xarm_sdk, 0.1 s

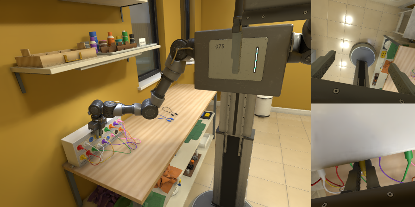R 326 -739 133, 0 -19 -98, -100 -4 0, 12. L 574 128 642, 0 0 -100, 0 -100 0, 110. Base. Camera 942 118 717, -78 -51 -38, -52 85 -8
right.set_servo_cartesian([326.2, -738.9, 133.0, 179.9, -11.0, -87.9])
right.set_gripper_position(90)
left.set_servo_cartesian([573.8, 128.1, 641.8, -180.0, 0.0, 0.0])
left.set_gripper_position(850)
base.move(0.0, 0.0, 0.0)

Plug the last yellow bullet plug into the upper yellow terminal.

right.set_servo_cartesian([327.4, -747.1, 133.8, 180.0, -11.4, -87.8])
right.set_gripper_position(2)
left.set_servo_cartesian([573.9, 127.9, 641.9, -180.0, 0.0, 0.0])
